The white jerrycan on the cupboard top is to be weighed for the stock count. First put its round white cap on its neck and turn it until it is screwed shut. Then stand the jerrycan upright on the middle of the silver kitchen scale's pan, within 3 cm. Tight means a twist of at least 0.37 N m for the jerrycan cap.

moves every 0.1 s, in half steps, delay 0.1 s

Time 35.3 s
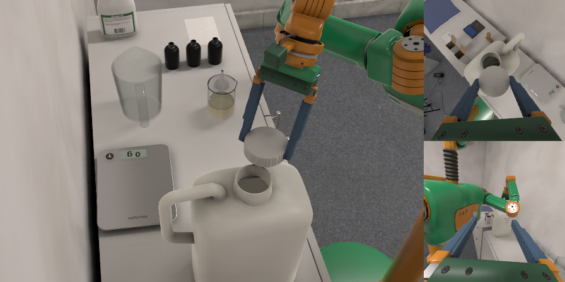C549 R575635487478507403402495522080e631654532 L523658382477588457412500547065e540642442

L493500489498500498500
L486500475494500497500
L483502468488500497500e497506494
L481502466483502496500e504508504
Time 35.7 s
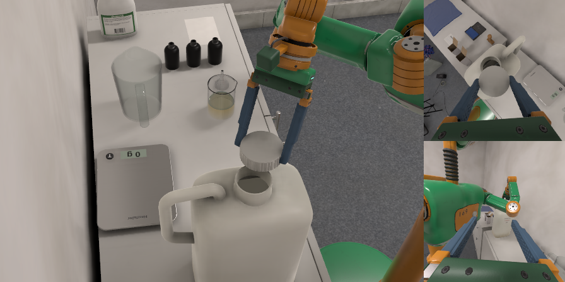C549 R575636487478507403402495522080e631654532 L520659378480586453412504546065e539643440

L483504466481502488500e502514498
L487508469480500484500
L494510477489500491500
L500506484498500496500
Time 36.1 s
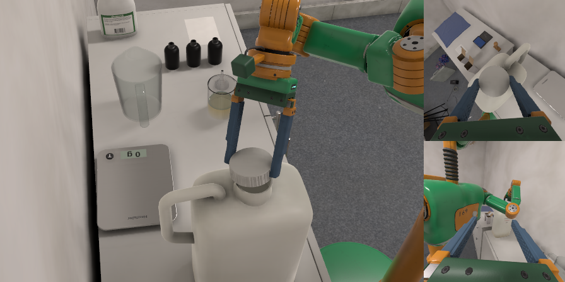C549 R575636487478507403402495522080e631654532 L517660371488582444413518545065e539646439

L505502489
L505500493
L506502497498500502500
L508502499496502504500
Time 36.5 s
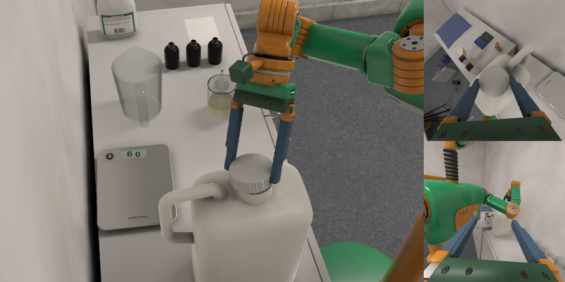C549 R575636487478507403402495522080e631654532 L518661370488581443413519545065e539646438

L506500499497502508500
L506500499497500510500
L506500499497500508500
L504500498498500504500
